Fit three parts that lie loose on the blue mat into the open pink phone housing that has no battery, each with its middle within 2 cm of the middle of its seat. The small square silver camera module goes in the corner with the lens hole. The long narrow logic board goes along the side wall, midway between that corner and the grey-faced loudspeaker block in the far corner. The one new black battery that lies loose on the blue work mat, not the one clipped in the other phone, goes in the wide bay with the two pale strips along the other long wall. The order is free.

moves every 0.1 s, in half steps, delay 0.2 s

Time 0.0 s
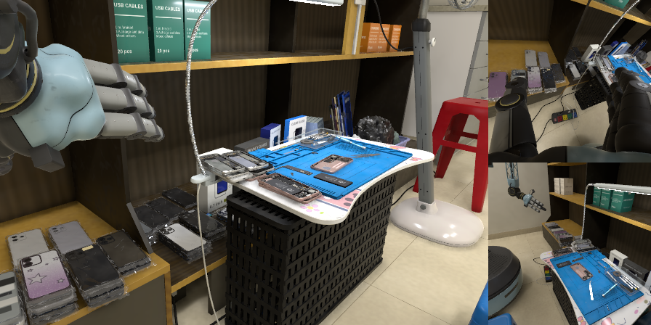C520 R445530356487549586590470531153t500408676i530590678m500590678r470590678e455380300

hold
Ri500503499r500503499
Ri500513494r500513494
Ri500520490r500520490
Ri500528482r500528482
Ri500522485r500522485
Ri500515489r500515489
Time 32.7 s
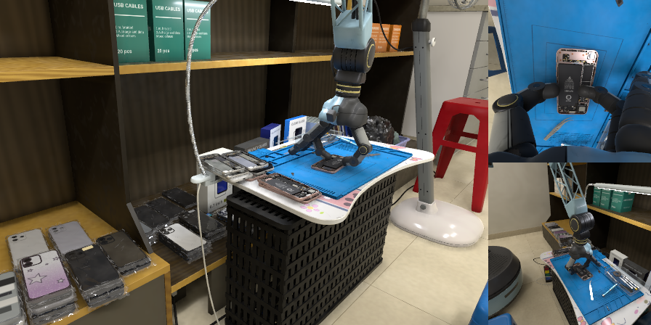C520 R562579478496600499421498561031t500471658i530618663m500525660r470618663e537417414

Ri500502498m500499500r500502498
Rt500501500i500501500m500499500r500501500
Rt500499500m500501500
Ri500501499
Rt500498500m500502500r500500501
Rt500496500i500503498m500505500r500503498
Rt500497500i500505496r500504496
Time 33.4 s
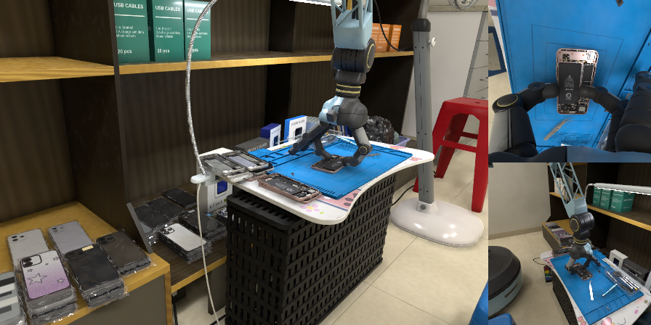C520 R562579478496600499421498561032t500471658i530618663m500526660r470618663e537417414

Ri500505496r500505496
Ri500503497r500505496
Ri500502498r500505496
Rr500504496
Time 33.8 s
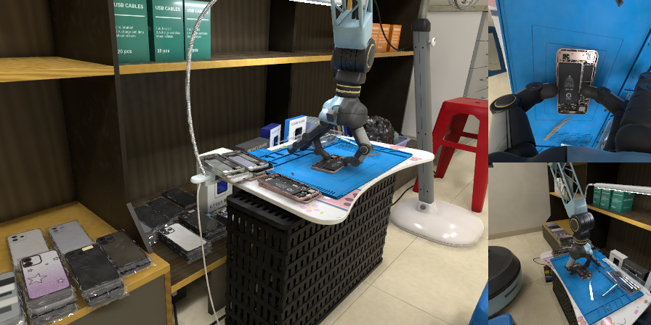C520 R562579478496600499421498561039t500468658i530623658m500530660r470619662e537417414

Ri500504496r500503497
hold
Rr500505496
Ri500504496
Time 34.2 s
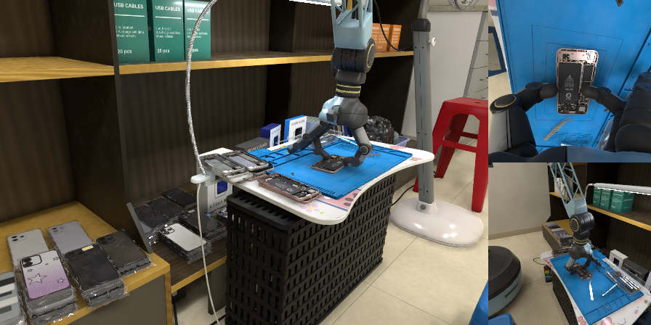C520 R562579478496600499421498561040t500467658i530622659m500530660r470621660e537417414

R499486502t500504500i500503497m500496500r500503497
R497458508502498501500t500508500m500493500
R493444513511492500500t500511500m500490500
R493452514524484498500t500511500m500489500
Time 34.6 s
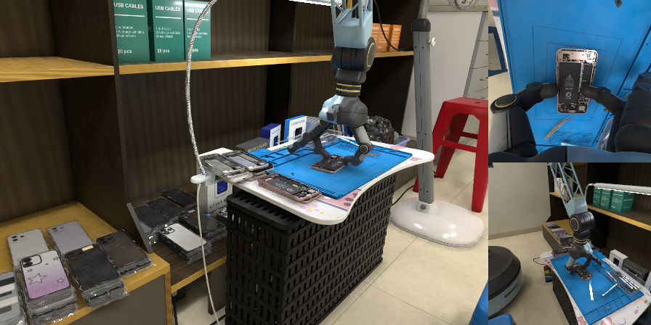C520 R562575478496600500420497561034t500470658i530621660m500527660r470625657e537414414

R493468513533480497500m500494500
R497478509527482497500t500500499m500495500
R498486506518488498500t500500499
R497494503511492500500t500498499m500499499
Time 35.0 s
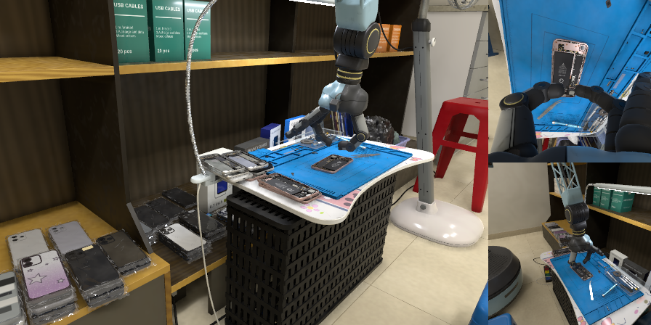C520 R561567481496598518413488548015t500479658i530621660m500517661r470625657e543399416

R499496504509494499500t500501499i500503498m500496498r500498502
R499498504509494499500t500501500i500504497m500500499r500500501
R499496504509494499500m500499500
R501494503507494498500t500503499i500500499m500497499r500498502
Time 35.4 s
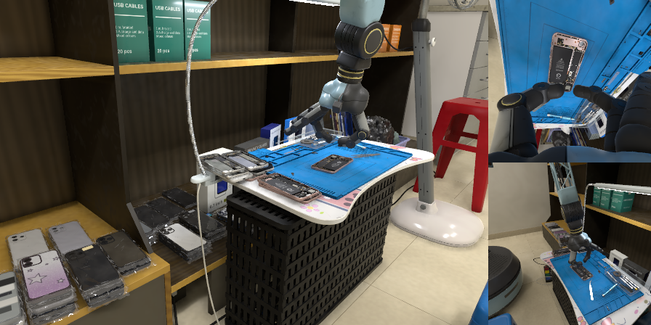C520 R560567482496597524411486544013t500479657i530623659m500515659r470624657e553394418

R499502496507492498500t500502500i500501499m500501501r500500499
R496506494507492498500r500501499
R501494504509492499500i500505496r500502498e643506504
R495484515514486497500r500504496e641514497
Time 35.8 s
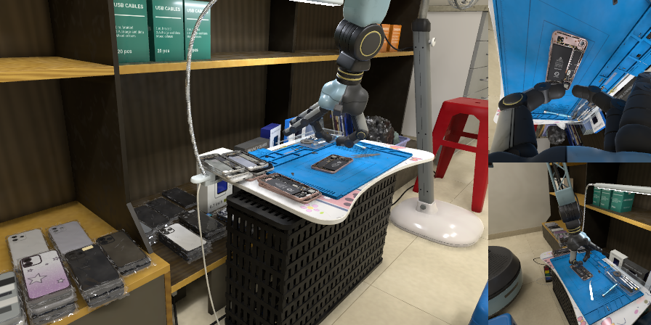C520 R560567482497596529409485538011t500481657i530622660m500515660r470622660e572393420

R494484521518476492500i500502498e639530492
R494488523521468488500e612534489
R491486531518460485500r500504496e549518494
R487490531511452483500e482498502
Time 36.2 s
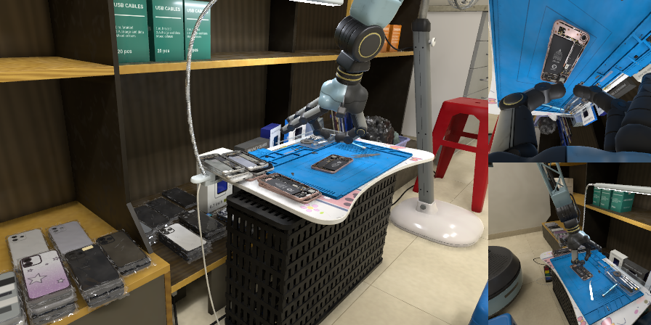C520 R559564486497592539403488523012t500481658i530625657m500516660r470622660e596397419

R486496533504448478500e432486507
R489500532502448477500e414486508
R492506523495458483500e407490505
R496504518491472488500
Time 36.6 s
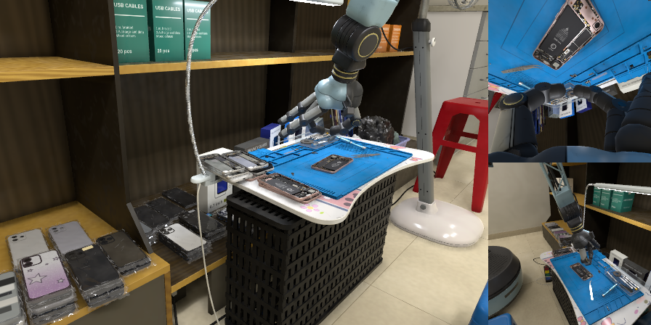C520 R556563493496591542402503483012t500481658i530625657m500516660r470622660e586396420

R495502513490480492500
R495502515490482492500
R496502516488482492500
R494502517484482492500
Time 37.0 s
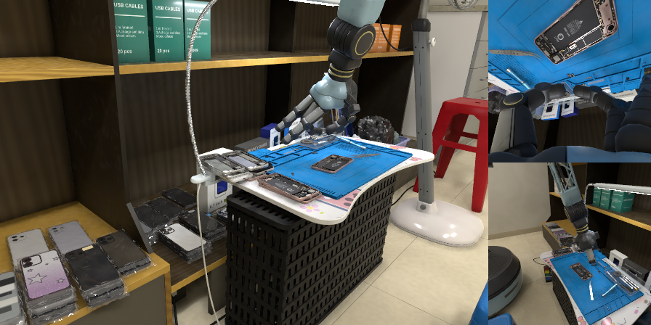C520 R556564495495594535405506469012t500481658i530625657m500516660r470622660e565395420

R494502517481482493500
R496506516479480494500
R496510518477480494500
R496514518472478494500
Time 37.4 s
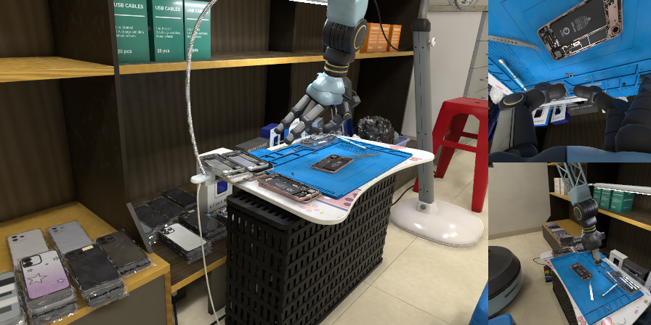C520 R554564499495597522411505455012t500481658i530625656m500516660r470622660e543404416

R493518519470478496500
R498524516473482497500
R497534514481488500500
R497534508
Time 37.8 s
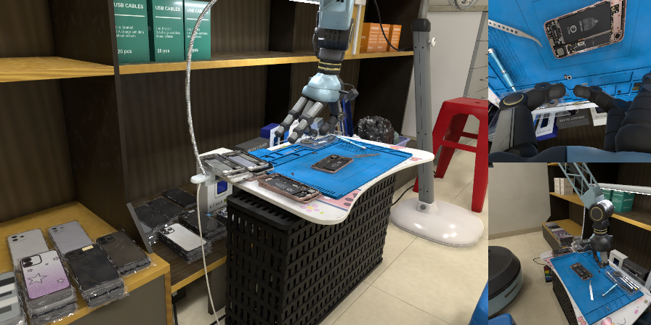C520 R553568502497600502418498442012t500481658i530625656m500516660r470622660e541422415

R499522504497498501500
hold
R502502501
R500502500
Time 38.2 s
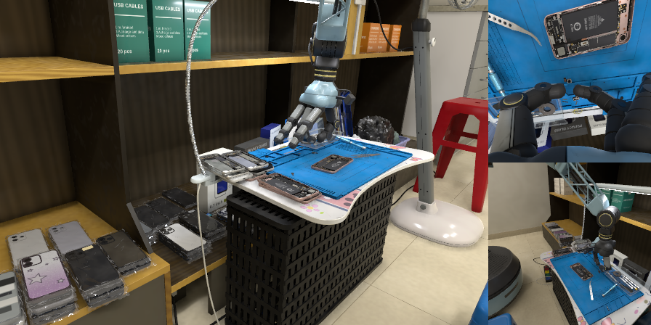C520 R553572503497600497420495440012t500481658i530625656m500516660r470622660e545431415

hold
hold
hold
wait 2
R500506500500498500500
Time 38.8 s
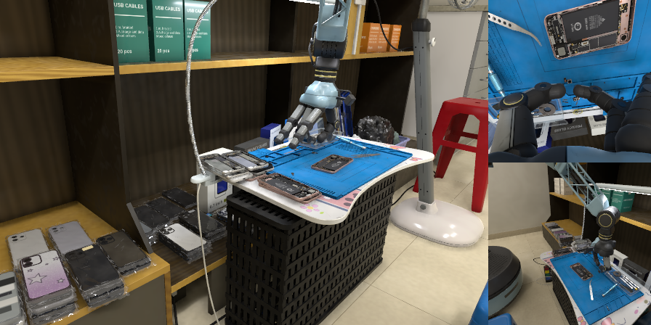C520 R553573503496600497420495440012t500481658i530625656m500516660r470622660e545431415

R499512497
R499520497501496498500
R498522499503496499500
R500522500
R503520499500498500500
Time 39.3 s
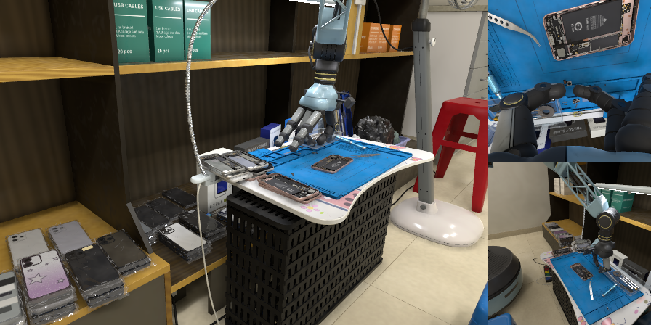C520 R553576502497600497421496438012t500481658i530625656m500516660r470622660e545435414

R500516500
R500512500
hold
R501504498
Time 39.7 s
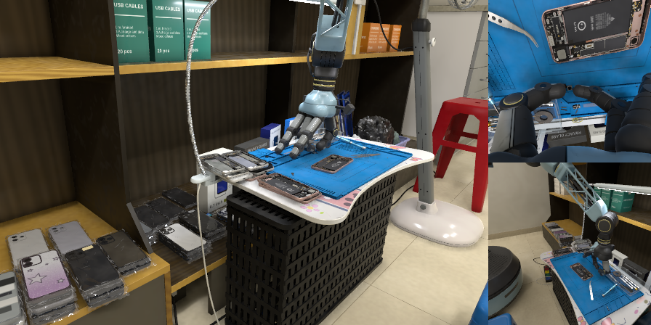C520 R553579502497600498422496437012t500481658i530625656m500516660r470622660e547439414

hold
hold
hold
Rt500502500m500498500r500503497
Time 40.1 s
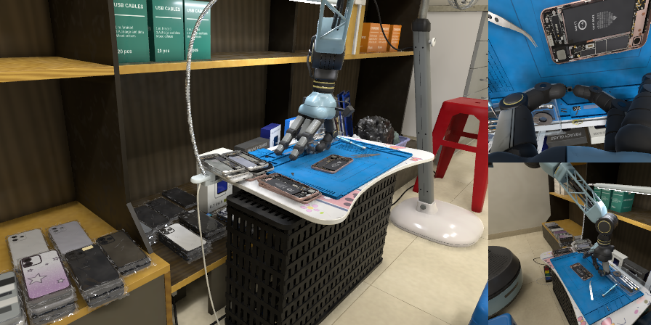C520 R553580502497600498422496437012t500481658i530625656m500516660r470622660e547439413

Rt500505500m500495500
Rm500495500
Rt500504500m500495500
Rt500504500m500495500
Rm500495500
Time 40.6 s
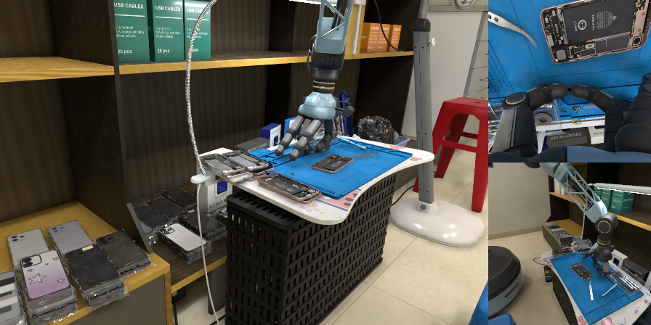C520 R553580502497600498422496437003t500486658i530625656m500511660r470621660e547439413

Rt500499500i500498501m500499499r500503497
Ri500497503r500502498
Ri500497503
Rt500501499i500497502m500498499
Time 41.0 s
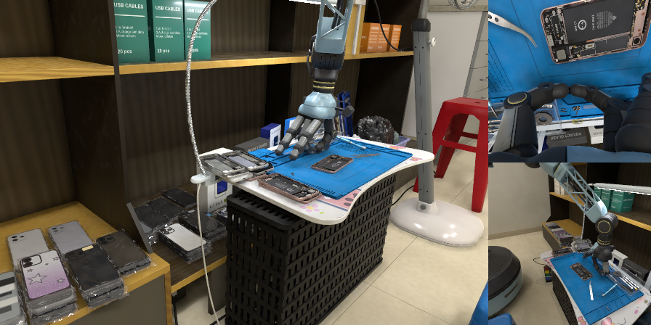C520 R553580502497600498422496437002t500485658i530624658m500511661r470620661e547439413

Ri500499501r500503497
R500496500
R500492500i500499500r500503497
R500486500i500499500
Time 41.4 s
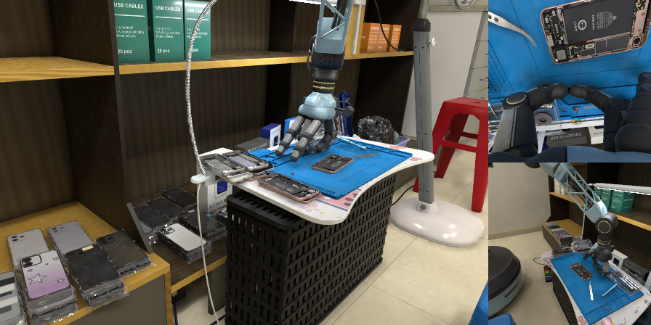C520 R553580502497600498422496437002t500485658i530623659m500510660r470618663e547439413

R500480500
R499474502i500500501
R499472502
R500480500
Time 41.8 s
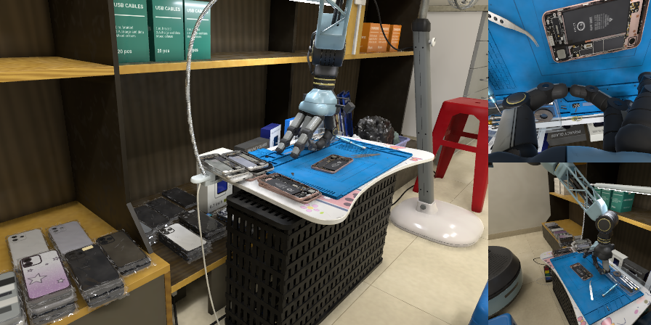C520 R553576502497600498422496437002t500485658i530621659m500510660r470617664e545435414

hold
Ri500501499
hold
R501496498
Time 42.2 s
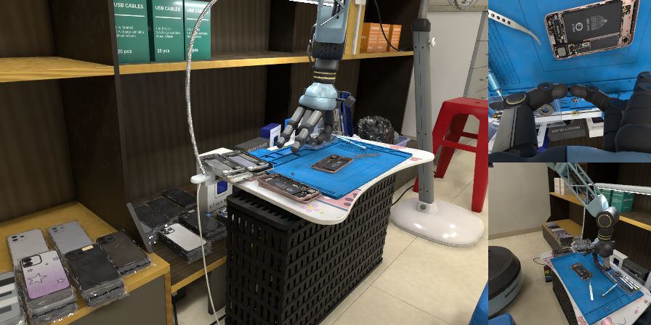C520 R553574502497600498422496437002t500485658i530620661m500510660r470617664e544432414

R499478491506500500500i500499500
R496460482515498501500
R494460475523498502500
R495476473530498500500
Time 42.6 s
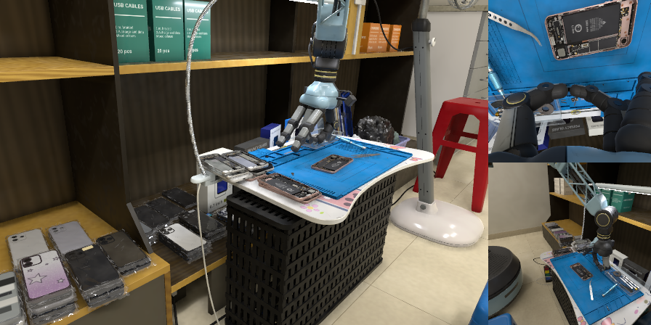C520 R552570501497600502422499437002t500485658i530620661m500510660r470617664e540423415

R499486472534496499500
R499488474530496500500
R501492479521496501500
R499496480515496501500
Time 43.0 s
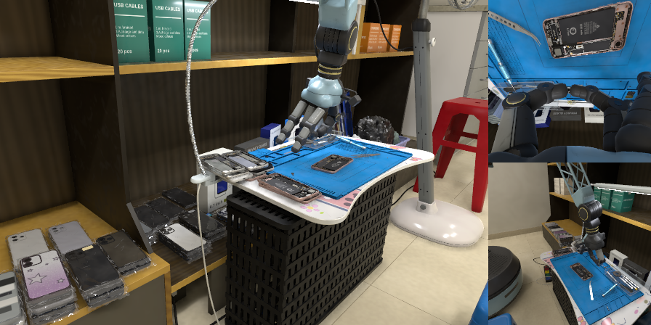C520 R552566495496597526424513437002t500485658i530620661m500510660r470617664e542403416

R499500478513498500500
R499500478513498500500
R498498482511496500500
R497494484511496500500
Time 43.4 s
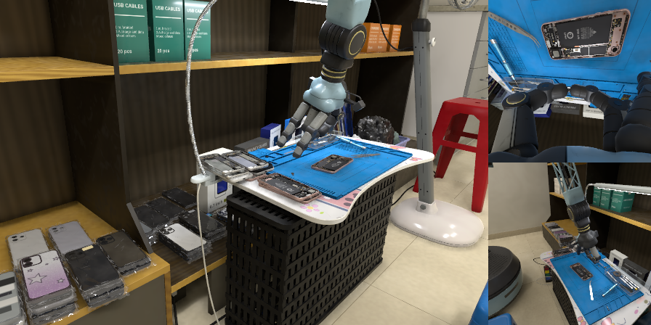C520 R552566492496594533425519437002t500485658i530620661m500510660r470617664e561396420

R495492483513496500500
R494492470506492500500
R489496441494484498500
R485504429482482496500e444466497
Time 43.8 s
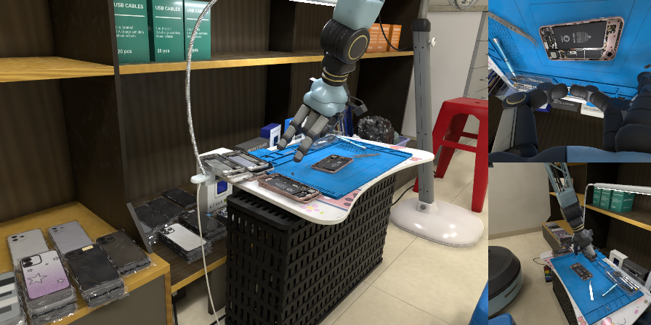C520 R551564487495592540429524434002t500485658i530620661m500510660r470617664e582396420

R494510451477488498500e393474496
R499508480478494501500e363484491
R499506491478496501500e357496485
R496502492479496499500e363506481
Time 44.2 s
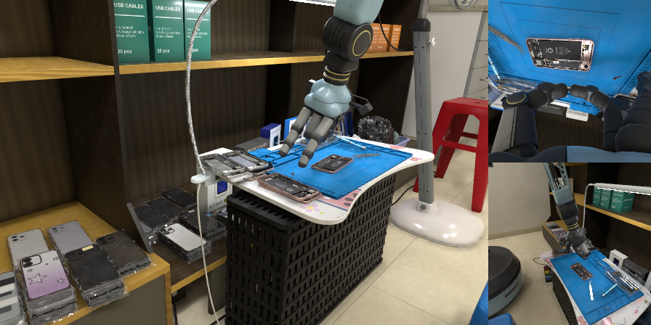C520 R549566477493596527434516426002t500485658i530620661m500510660r470617664e568391420

R498504489477496498500e378520480
R496510488473496499500e389538477
R498516487466494501500e411560481
R497522484462494499500
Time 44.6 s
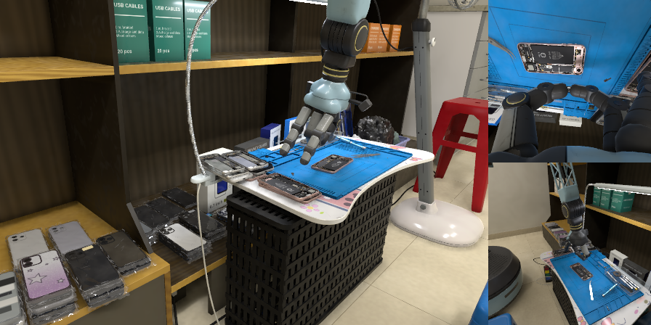C520 R548567474492599508437502422002t500485658i530620661m500510660r470617664e544395416

R500530483471496498500
R499538485484498498500
R499528491
R499514497
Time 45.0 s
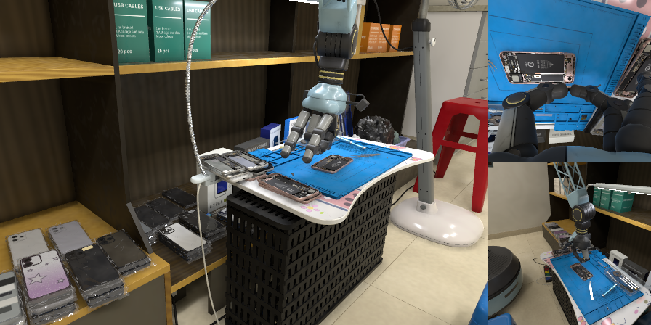C520 R548573471493599491439489422002t500485658i530620661m500510660r470617664e536409414

hold
hold
hold
hold
hold
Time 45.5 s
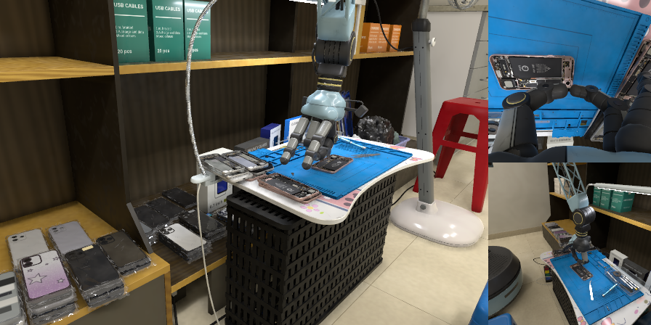C520 R548575471493599491439488422002t500485658i530620661m500510660r470617664e536410414

R500506500
R499514502
R499518502
R500518500
R501514498
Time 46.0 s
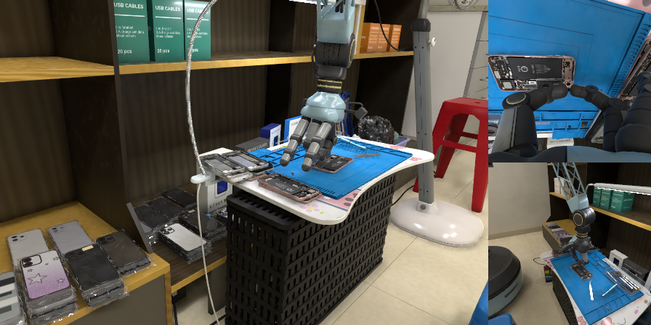C520 R548577471493599491439488422002t500485658i530620661m500510660r470617664e536413414

R500510500
hold
R500502500
hold
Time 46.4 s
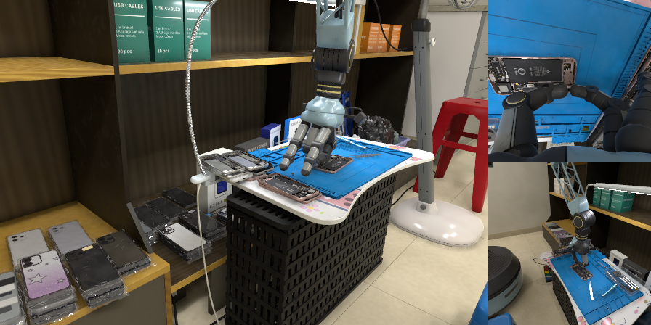C520 R548579471493599491439488422002t500485658i530620661m500510660r470617664e536415414

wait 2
Rt500501500r500503498
Rt500501500m500499500r500501500
Rt500499500m500501500
Rr500499501
Rt500498500m500502500
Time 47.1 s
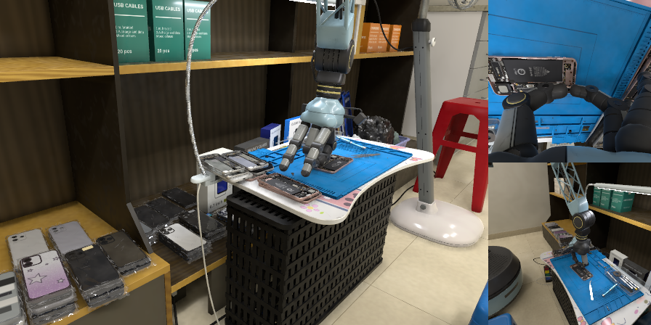C520 R548579471493599491439488422002t500485658i530620661m500510661r470618663e536415414

Rt500495500i500502499m500506500r500503497
Rt500496500i500504498r500506495
Rt500498500i500504497r500506494
Rr500505496
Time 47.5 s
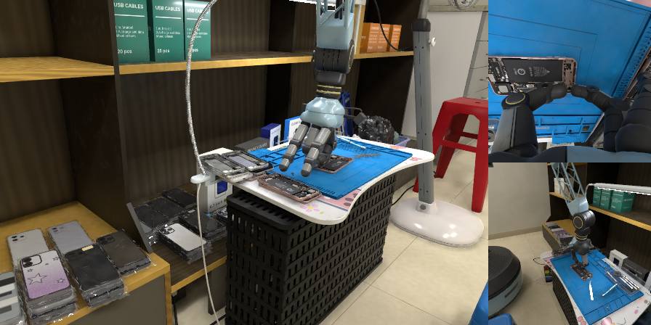C520 R548579471493599491439488422008t500482658i530621660m500514660r470618663e536415414

Ri500501499r500502498
Ri500503497r500505496
Rr500504497
Rr500502498
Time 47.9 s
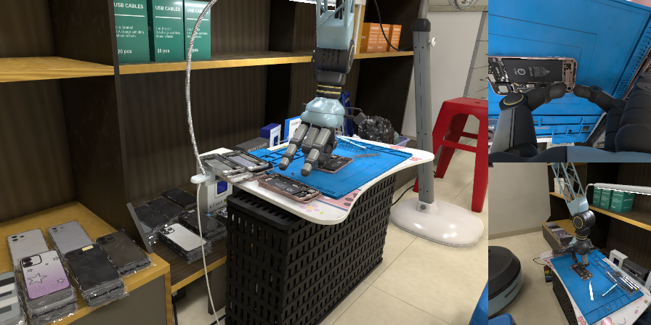C520 R548579471493599491439488422012t500481658i530622659m500517661r470622659e536415414

hold
Ri500504496
R500486500t500497500m500503500r500503497
R501462498t500494500m500507500
